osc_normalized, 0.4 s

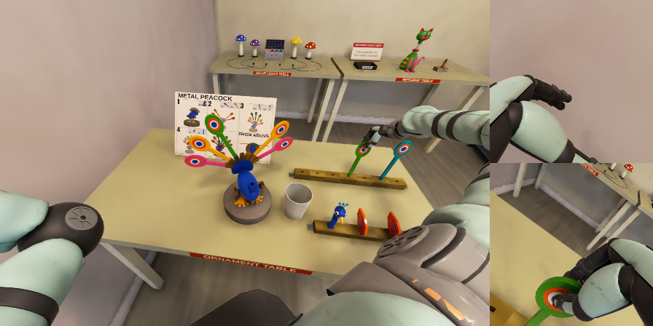R 356 -725 201, 14 20 -97, 81 -59 0, 2, tips 13 31 104, 18 45 106, 4 46 105. L 408 446 570, 94 29 -20, 32 -93 17, 81, tips 13 10 103, 18 -89 104, 3 -89 105. Base. Head -28 43. Camera 66 -42 649, 65 -34 -68, -47 -88 0

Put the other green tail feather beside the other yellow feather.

[0.042, 0.105, 0.254, 0.025, -0.013, 0.026, 1.00, -0.006, -0.002, 0.000, 0.000, 0.000, 0.000, 0.000, 0.000, 0.000, 0.000, -0.002, 0.000, 0.000, 0.000, 0.000, -1.00, 0.000, 0.000, 0.000, 0.000, 0.000, 0.000, 0.000, 0.000, 0.000, 0.000, 0.000, 0.000, 0.000, 0.000]
